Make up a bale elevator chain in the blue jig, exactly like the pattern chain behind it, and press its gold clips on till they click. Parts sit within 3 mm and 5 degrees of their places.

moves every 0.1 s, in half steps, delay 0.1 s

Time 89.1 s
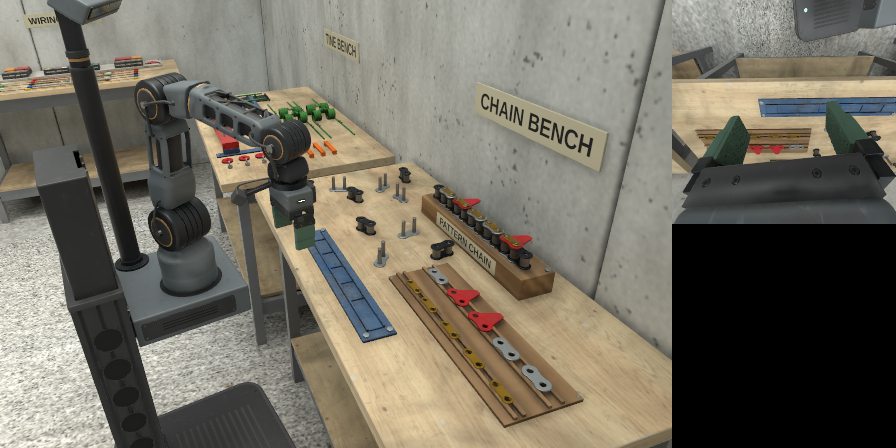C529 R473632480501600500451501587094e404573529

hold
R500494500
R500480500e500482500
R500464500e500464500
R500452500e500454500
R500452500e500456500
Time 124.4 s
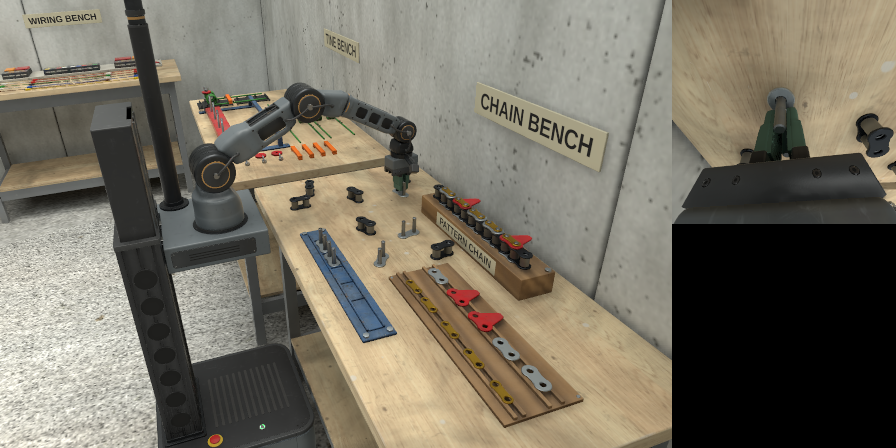C529 R544681645501600500412501453010e471601615

R480422454496504498500
R464452422494504499500
R458478404494502499500
R456492401494502499500
R456500401494504499500
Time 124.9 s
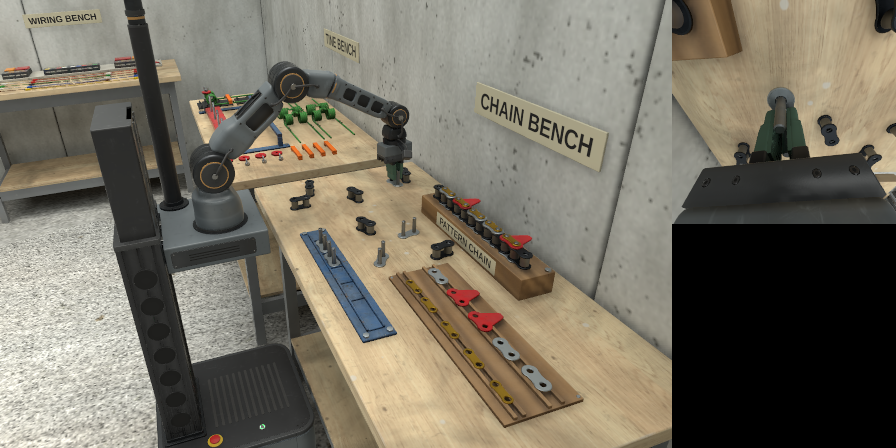C529 R537667627503600496411501455010e462585607

R455500399494504499500
R456498401494504499500
R454500399494504497500
R454500399492504497500
R456498401492504499500
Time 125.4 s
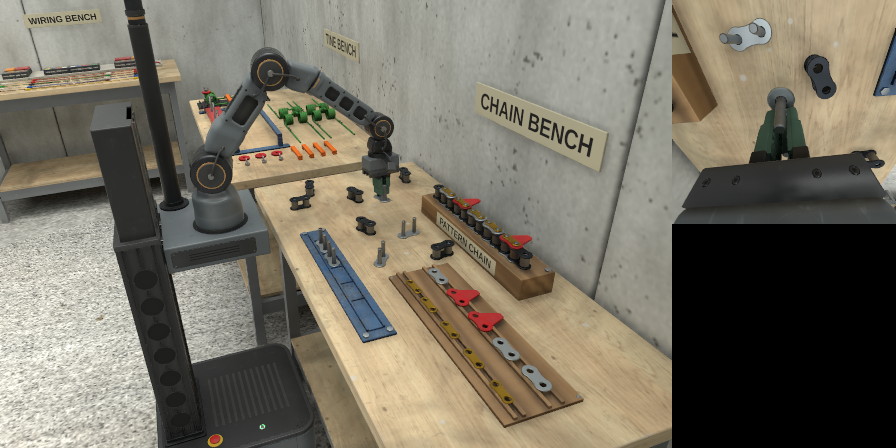C529 R525667600505599490409501459010e452573595

R456500401494504499500
R456500401494504497500
R456498399494504497500
R458498400494504497500
R456500399492504497500
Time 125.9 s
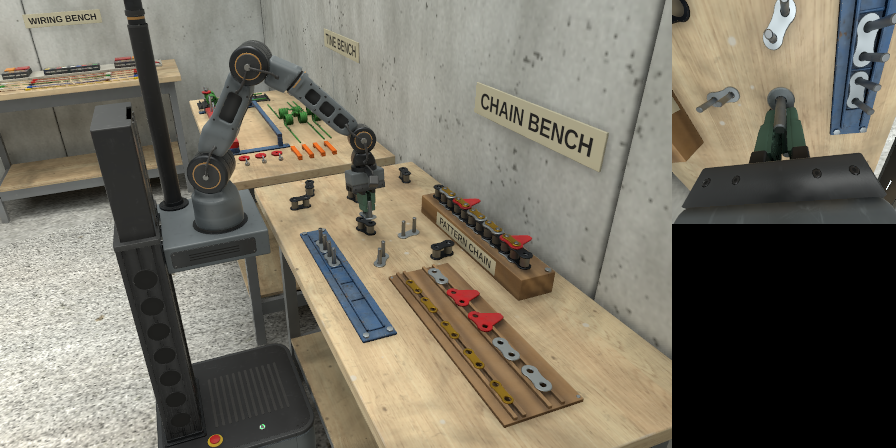C529 R513667573507599484408501462010e443567586

R456500403492504499500
R456498401494504499500
R458500398494504497500
R456506401494504497500
R458514406
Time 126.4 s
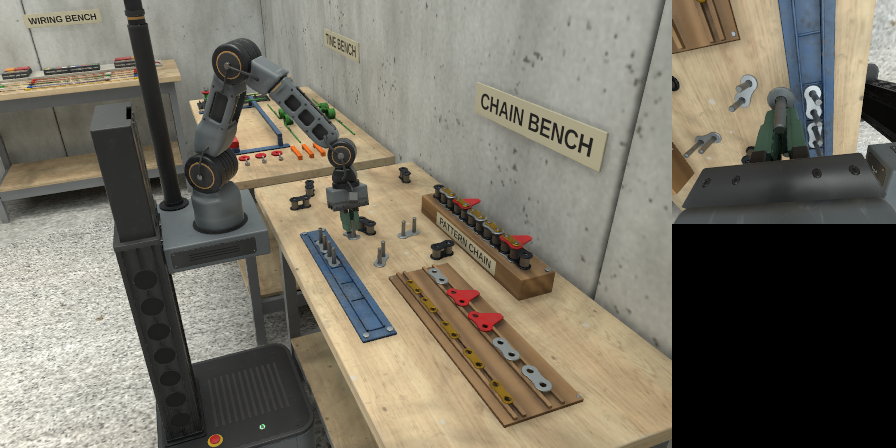C529 R501667546509597478406501465010e436565579

R469536427496502498500
R480554450496502498500
R491554477
R499540494
R502522500
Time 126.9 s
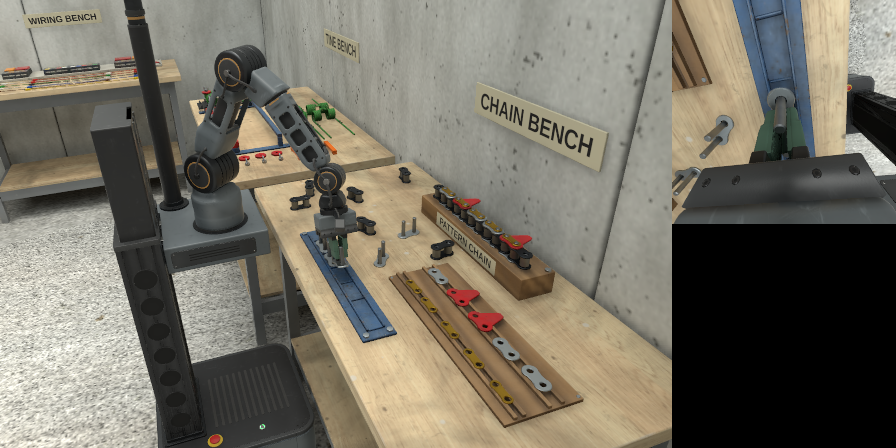C529 R494678532510597476406501467010e439567571

hold
hold
hold
R500504500
R500512500
R498516500
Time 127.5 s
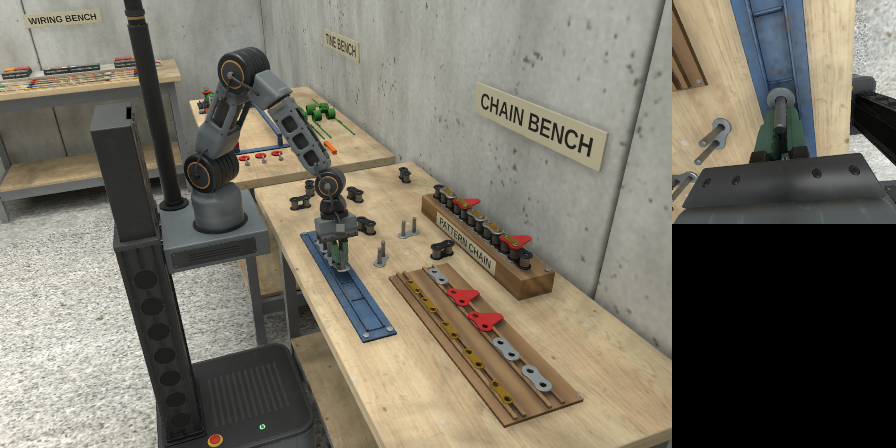C529 R495680532510596476406501467010e441569570

R498514500
R498508504502500500500
R499504506504500502500
R498504502513500505500
R500508498521500508500
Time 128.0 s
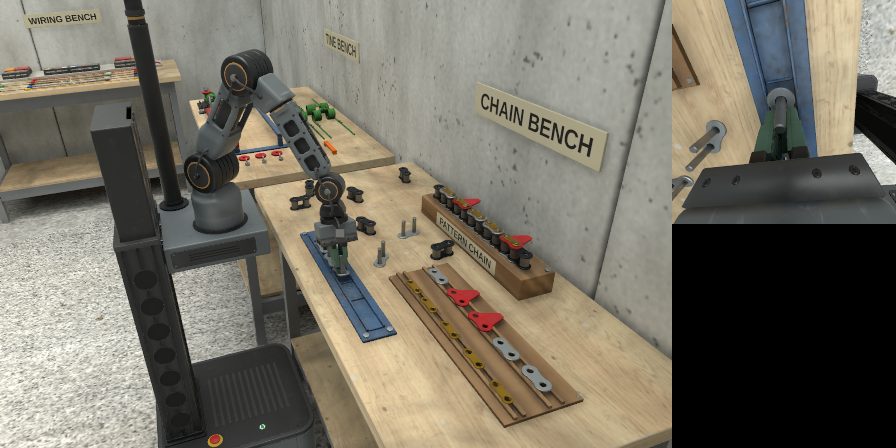C529 R494684532509597477406501467010e443570569

R502510496525500509500
R502508496525500509500
R502506496519500506500
R502504498512500503500
R502502498506500501500
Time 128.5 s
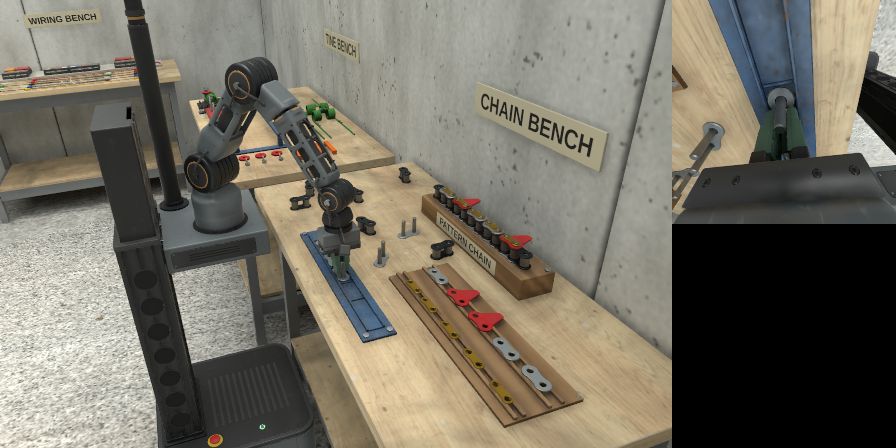C529 R495686531502600497406501467010e446573563

hold
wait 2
R500502500500500500510
R500502500500500500508
hold
hold
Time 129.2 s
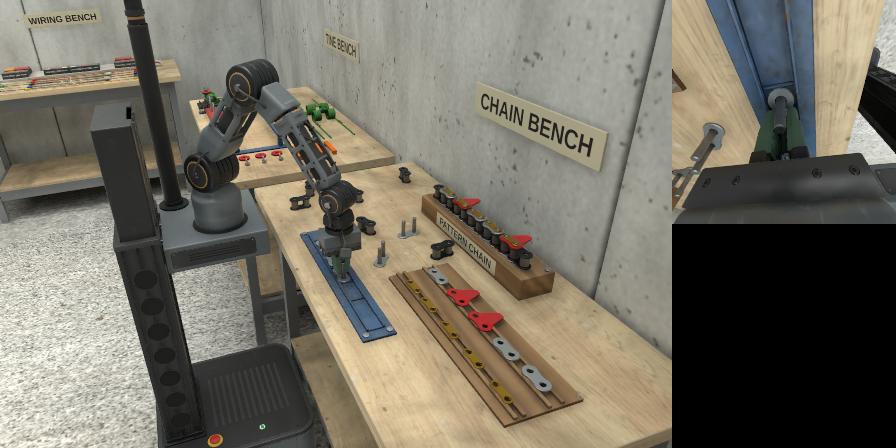C529 R495686531501600499406501467010e446574562

hold
hold
R500492500500500500514
R500478500
R500464500
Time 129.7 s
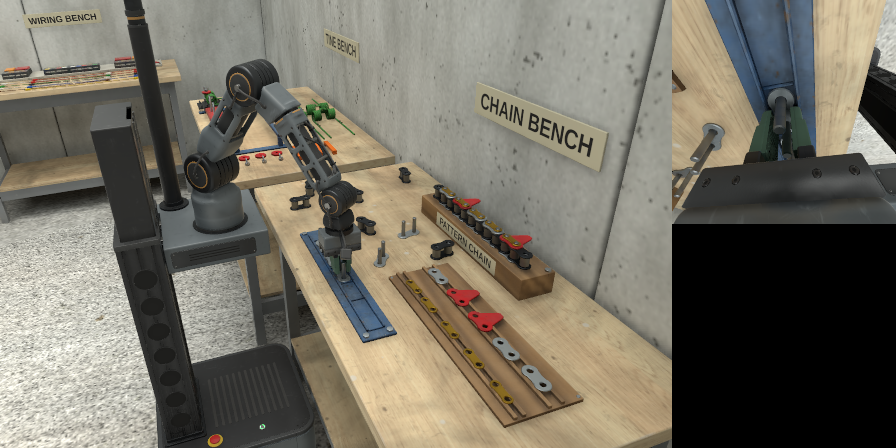C529 R495686531501600500406501467018e446574563

R500450500
R507448507500504500500
R521454520500510502500
R534470530500518502500
R543484535500528500500
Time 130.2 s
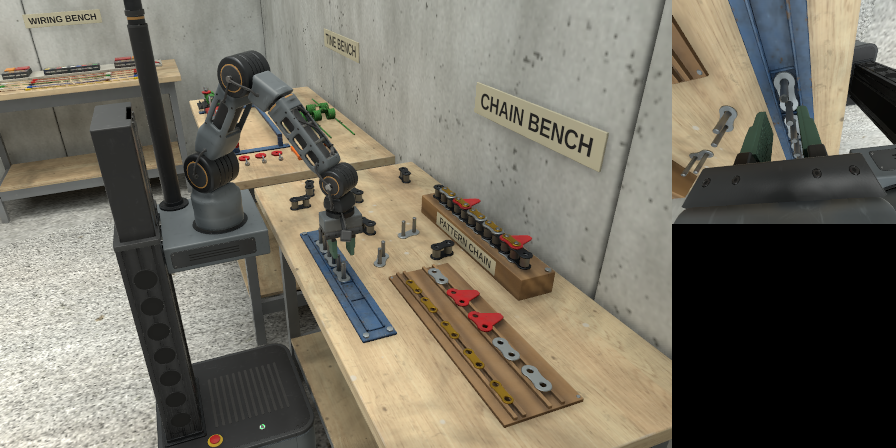C529 R497674533501600499405501470032e441570567

R541494535500532500503
R541498535500534500500
R541500535500534500500
R541500535502532500500
R541502535502532500500
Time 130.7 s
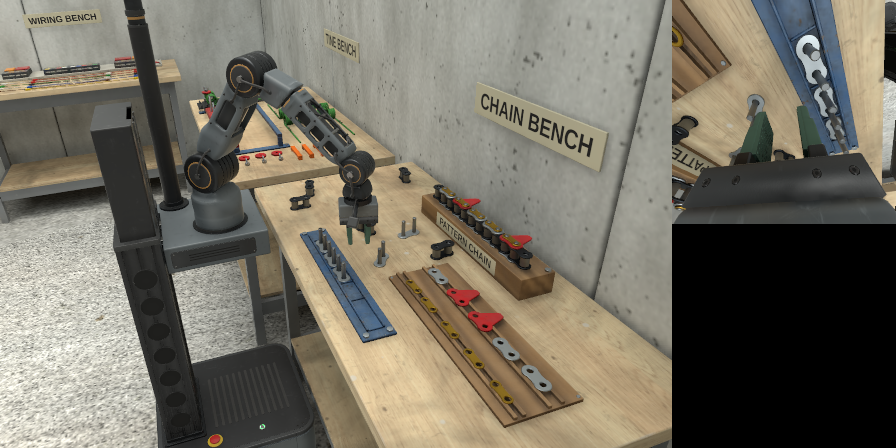C529 R508672543501600499400501499035e446571571

R541502535500532498500
R541506537500530498500
R541514537500524500500
R536520530500516500500
R524526519500508500500
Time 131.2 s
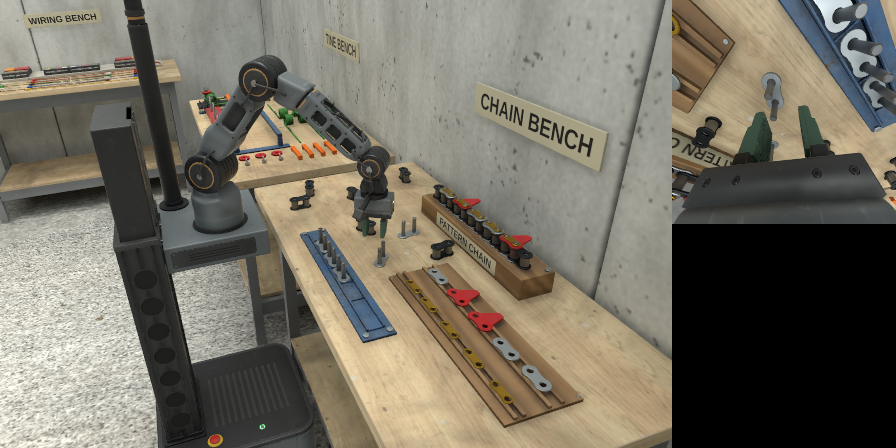C529 R519673552501600500403501526035e452575574

R511522511
hold
R500502500
hold
hold
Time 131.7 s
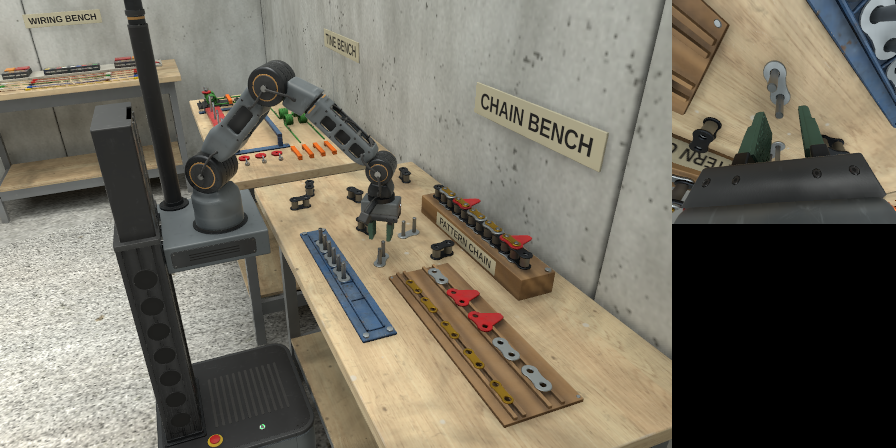C529 R522677555501600500404501529035e456577574

R500504482500502500488
R500512466
R501532472
R501550490
R500546500500502500500
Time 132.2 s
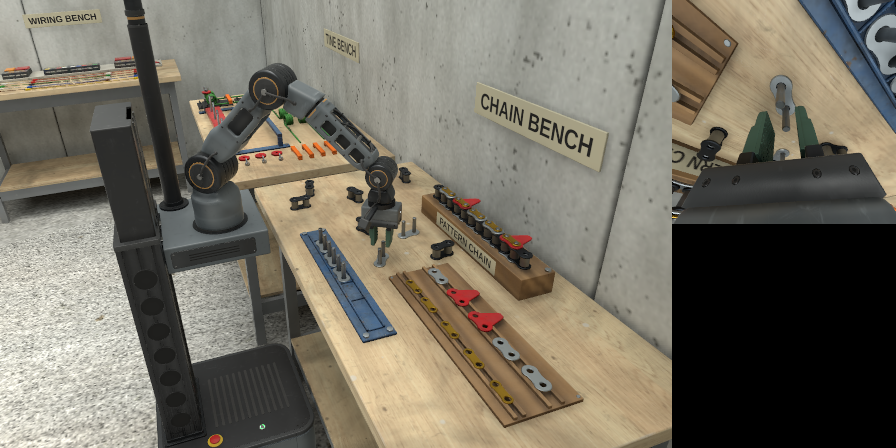C529 R522681550501600500405501530024e458580571

R500532500
R500514498
R500504500
hold
R500500500500500500476
hold
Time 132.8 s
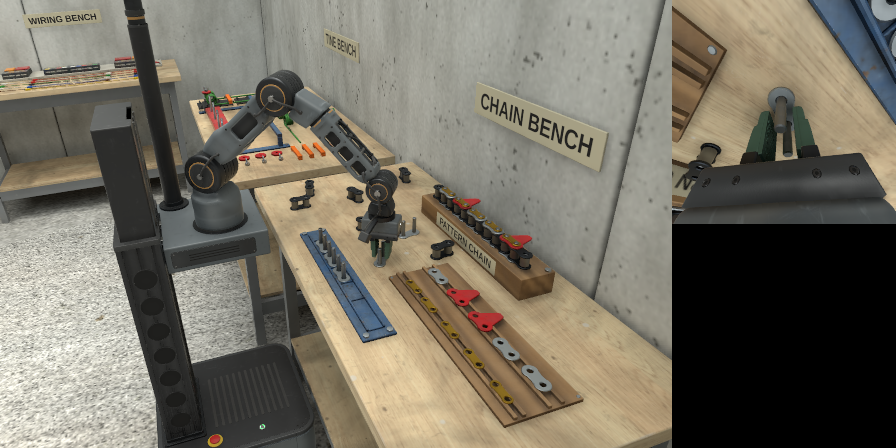C529 R522688550501600500405501531023e461583570

hold
hold
hold
hold
R500496500
R500476500
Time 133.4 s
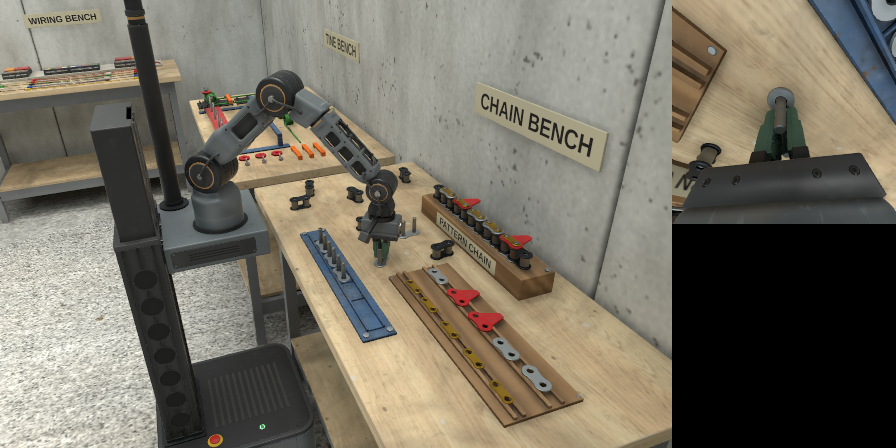C529 R522688550501600500405501531011e461583570

R498452500500498500500
R498426496496490498500
R492410487492480497500
R480424466490472497500
R467450444488468497500
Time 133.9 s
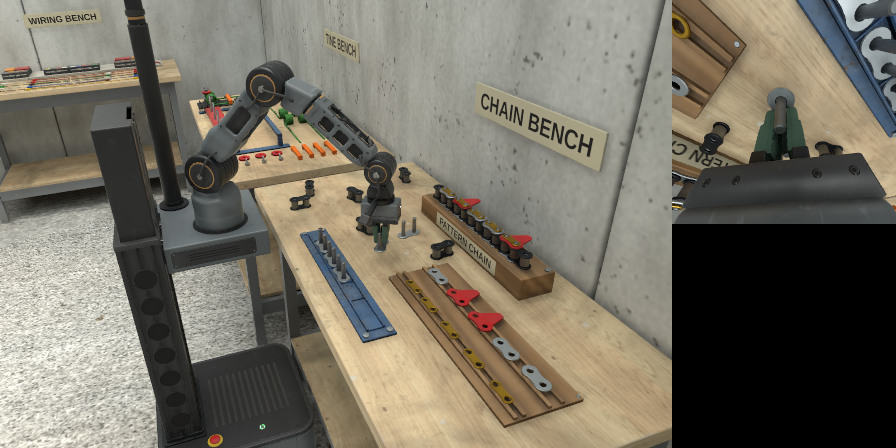C529 R521674549502600497403503524011e454576572

R459476430486466500500
R459492428486466500500
R457498429486468500500
R457500427484468500500
R455506425484468502500
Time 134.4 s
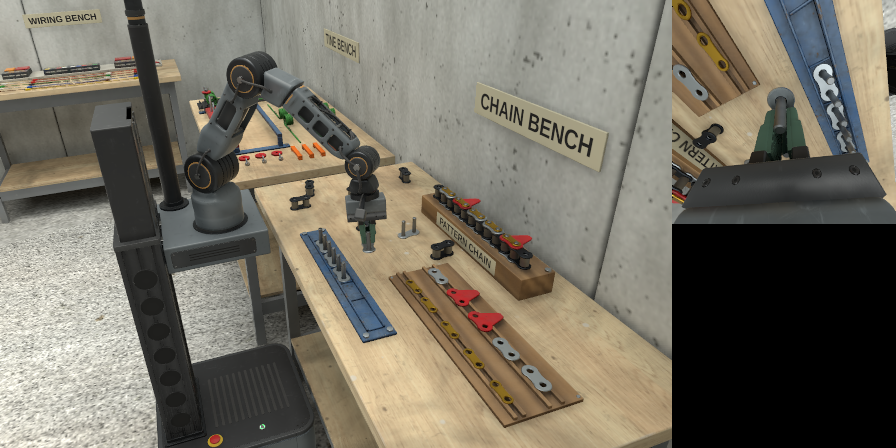C529 R511667532506599486400505493010e445571570

R457516427484468502500
R465538442488476501500
R477554460492484503500
R490552481496492502500
R497540494
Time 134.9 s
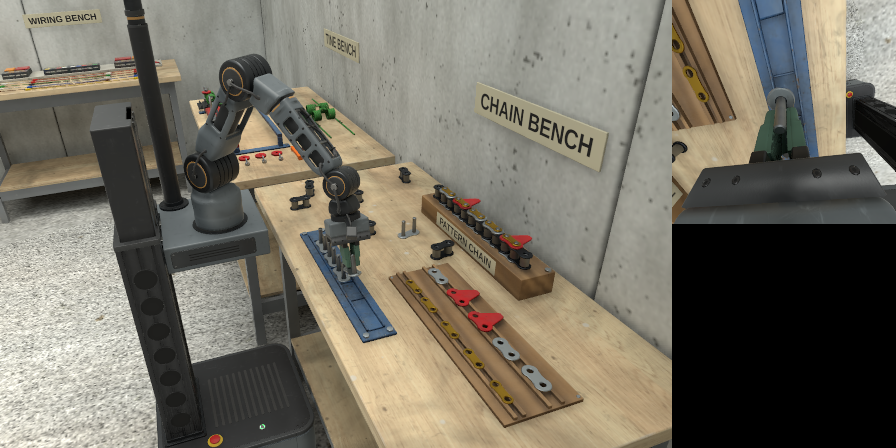C529 R501674515509597476405501468010e443572563

R498520502
hold
hold
hold
R500506500
R500514498
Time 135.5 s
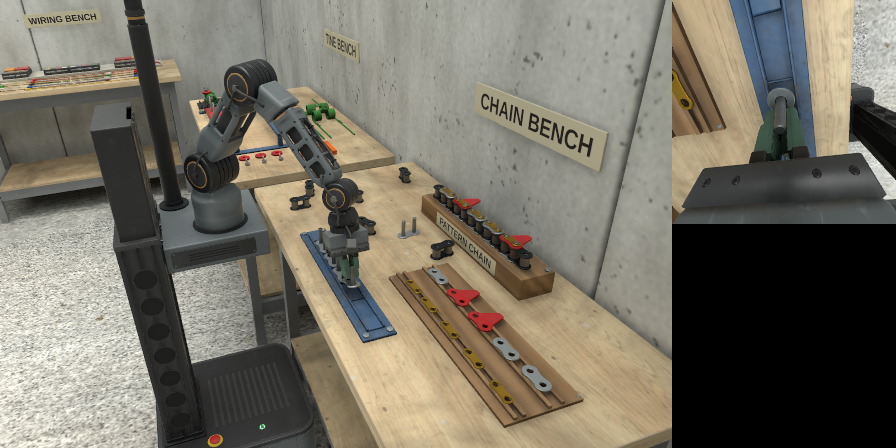C529 R501680514509597476406501467010e445574561

R500516498
R500514500
R498508504
R499504506504500502500
R500504502513500505500
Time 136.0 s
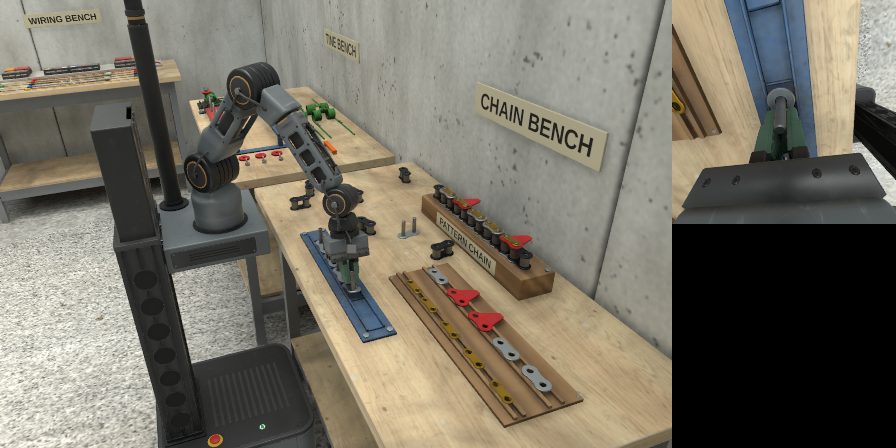C529 R501683514509597476406501467010e447575560

R500508498521500508500
R502510496525500509500
R502508498525500507500
R502506498519500506500
R502504498513500505500
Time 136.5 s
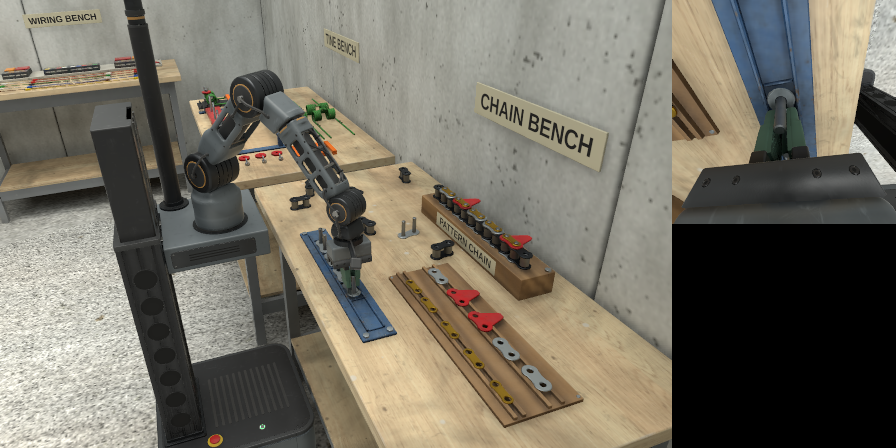C529 R501685513503600494406501467010e449579555

R500502498506500501500
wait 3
R500502500500500500510
R500502500500500500508
hold
hold
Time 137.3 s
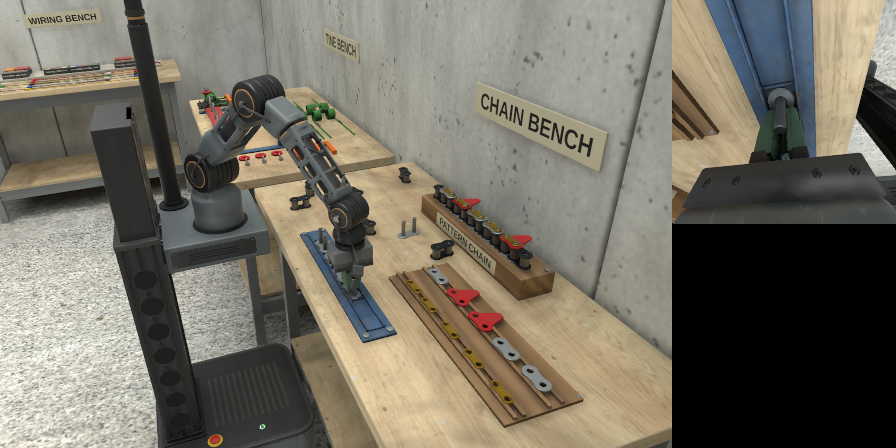C529 R501686513501600500406501467010e450581553

hold
hold
R500492500500500500513
R500478500
R500462500
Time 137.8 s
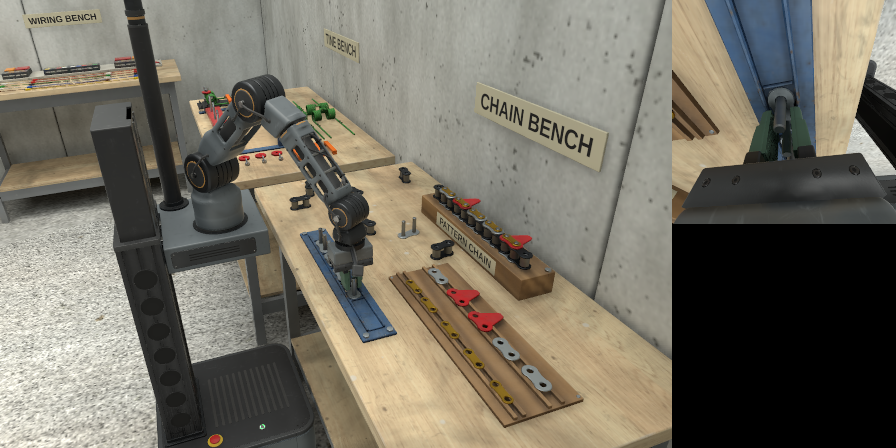C529 R501685513501600500406501467018e450581554

R500450500
R507448511500504500500
R522454532500512500500
R534468550500522502500
R540484564500530502500
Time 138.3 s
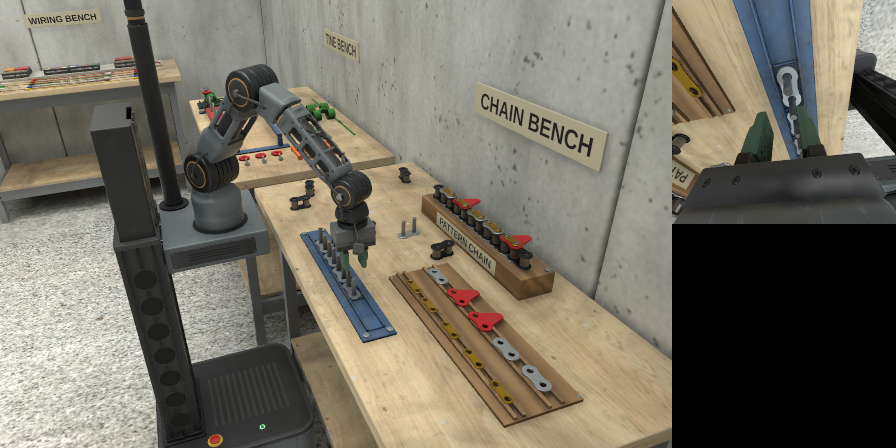C529 R504673518501600500404501473031e447576558

R540494566500534500500
R540498564500536500500
R540500562500538500500
R539502560500538500500
R537502558502536500503
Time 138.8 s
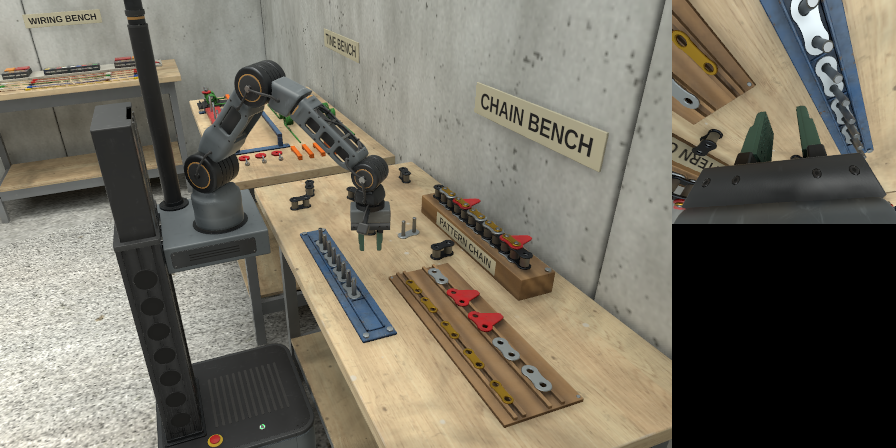C529 R515672535501600499400501506031e450576566

R535500558502536500500
R535500558500536498500
R535500556500536498500
R537500556500538500504
R537500556500538500500
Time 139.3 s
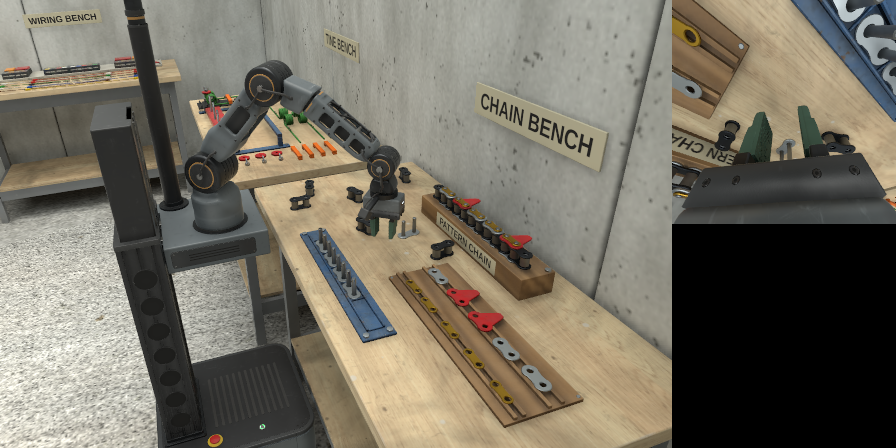C529 R524672550501600500408501539035e455577572

R535500558500536500500
R535498558502536500500
R537500558502536500500
R539500560500538500500
R540500562500538500500
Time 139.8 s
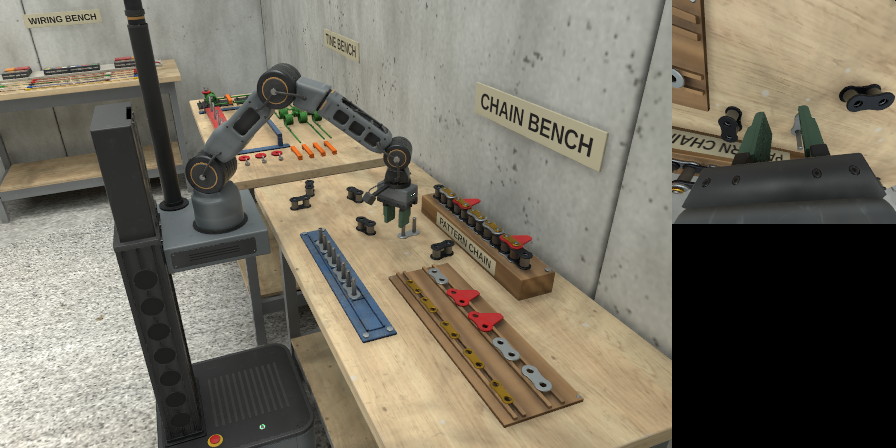C529 R534672566501600500426501568035e460580578

R542500565500536500500
R542506565500534500500
R540512564500530500500
R533520552500520498500
R522528536502510498500
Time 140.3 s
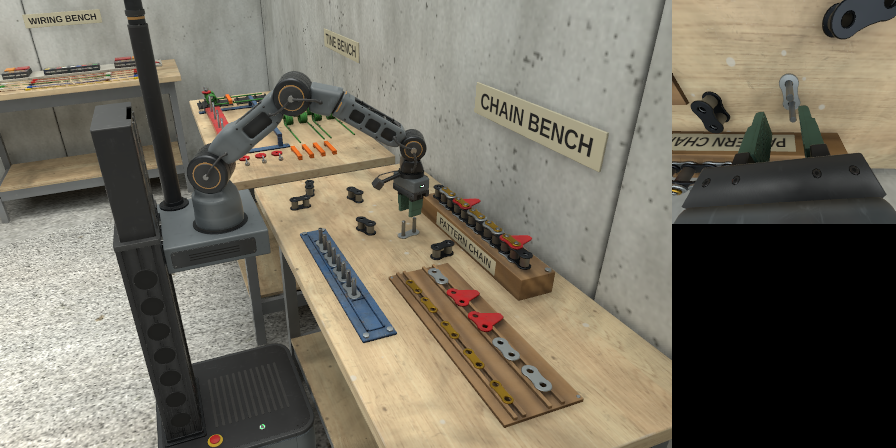C529 R545673583500600500450500587035e467587585

R512524517
R505512505
hold
hold
hold
R487504492498498500488
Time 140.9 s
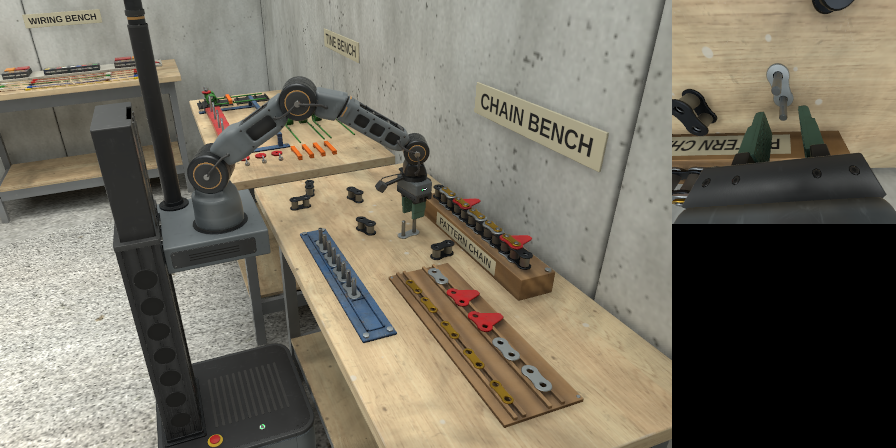C529 R547677587501600501453500588035e470591587

R478512485
R482532488
R496550497
R500548500
R500530500
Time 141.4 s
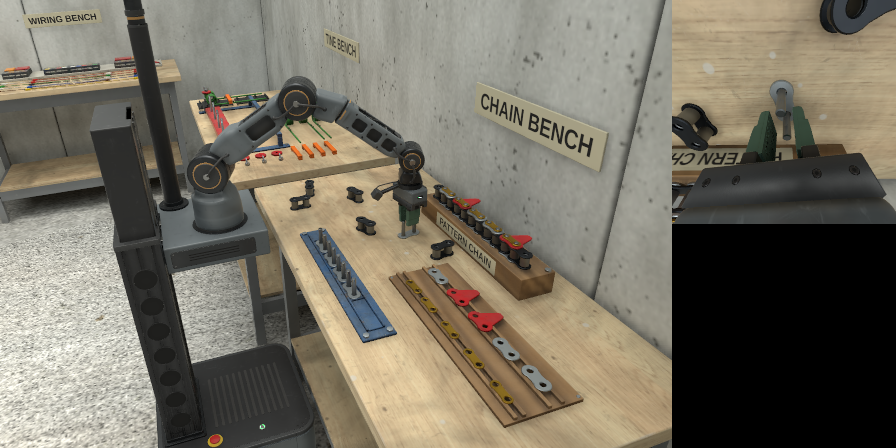C529 R544684585501600500452501588023e471591587

R500514500
R500504500
hold
R500498500500500500476
R500500500
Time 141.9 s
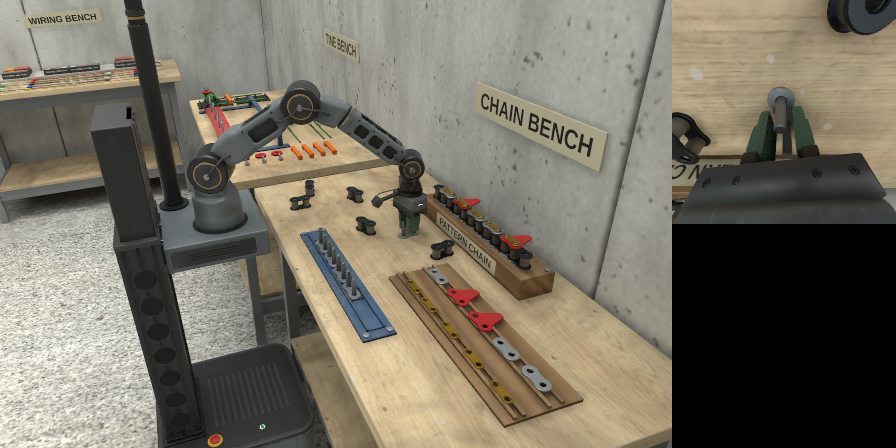C529 R544688585501600500452501588023e472593587

hold
hold
hold
hold
hold
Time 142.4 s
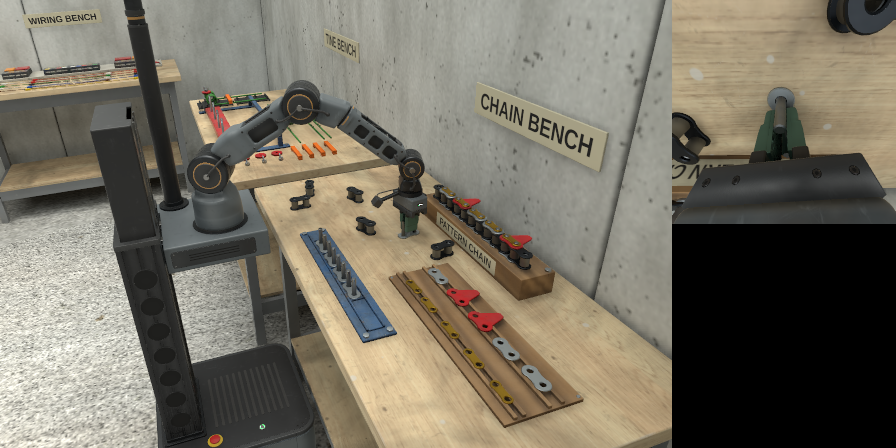C529 R544688585501600500452501588011e472593587

hold
R500496500
R500476500
R500450500500498500500
R497420494498488500500
R492406483496478500500
R480424454496470498500
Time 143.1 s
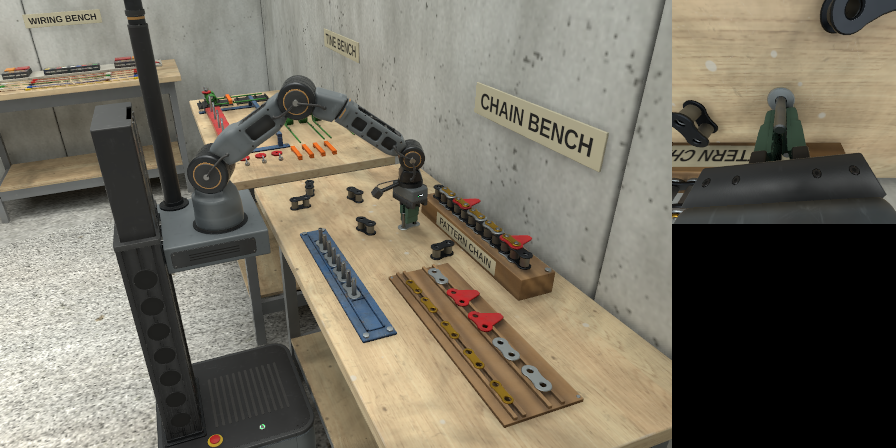C529 R544678584501600499449501586010e469589587

R469454425494466499500
R465480412494464499500
R463494414492464501500
R464500416492464501500
R464500418492462501500
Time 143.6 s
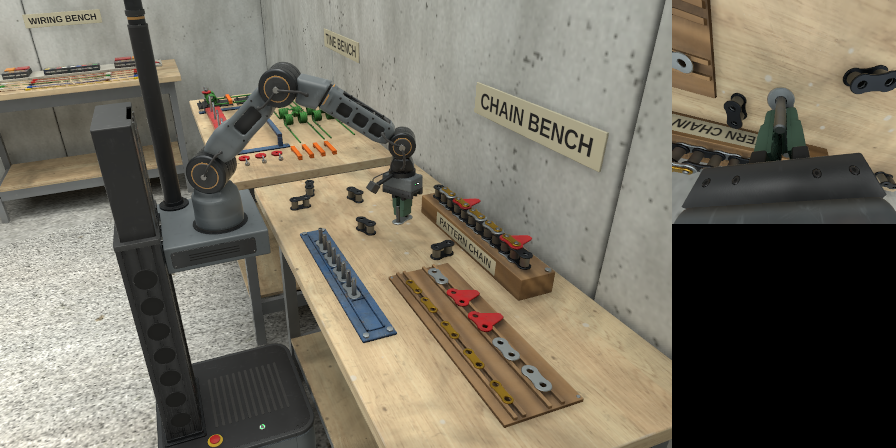C529 R536667566503600494425506566010e460580580

R466498419492464501500
R466498421492464501500
R466498421492464501500
R466500421490464503500
R466498419490462503500
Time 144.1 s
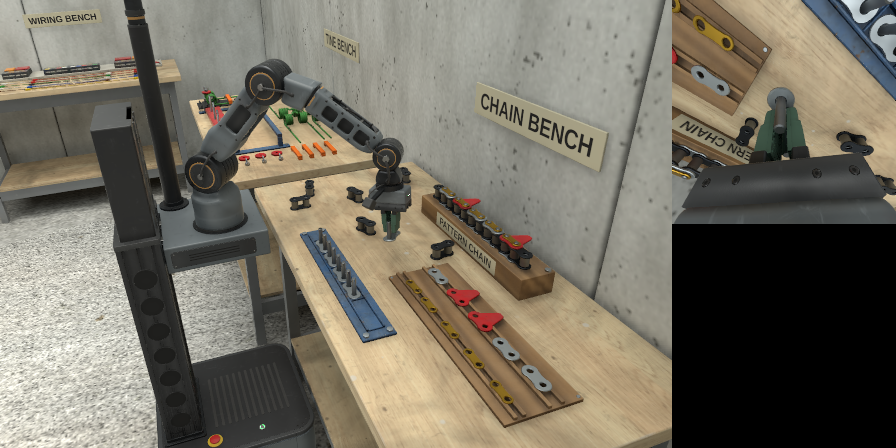C529 R527667544505599488407509536010e454576573

R466498419490462503500
R464498420490464503500
R466500419491464505500
R463500414491464505500
R463500410491464505500
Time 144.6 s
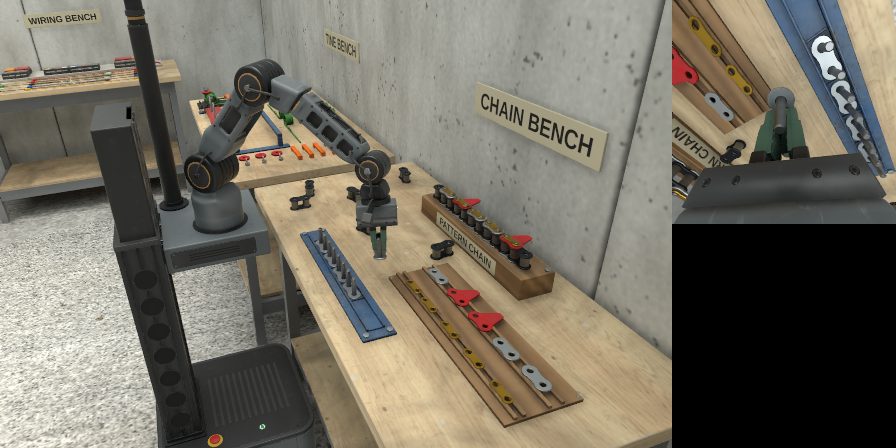C529 R518667522507598481400508502010e450575566

R461504410491466505500
R461514412491466505500
R469536427493472505500
R480554450494480503500
R491554477496490502500
